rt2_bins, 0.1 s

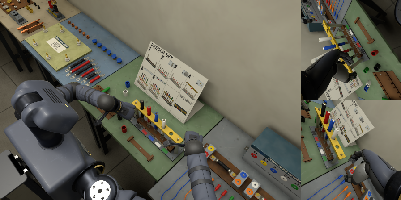R 480 -241 1001, 0 0 -100, 82 57 0, 50, tips 15 14 124, 24 79 125, 7 79 125, -10 40 66, -21 39 59. L 417 110 982, 41 56 -72, -36 83 43, 29, tips 15 -25 124, 23 -69 125, 6 -69 125, -10 -40 66, -22 -39 60. Base. Camera 11 -491 2027, 42 43 -80, 72 -69 0

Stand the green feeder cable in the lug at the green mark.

0 128 128 128 128 128 128 123 128 128 128 128 128 128 128 128 128 128 128 128 128 128 128 131 148 124 123 145 129 178 128 128 128 128 128 128 128 128 128 128 128 128 128 128 128 128 128 128
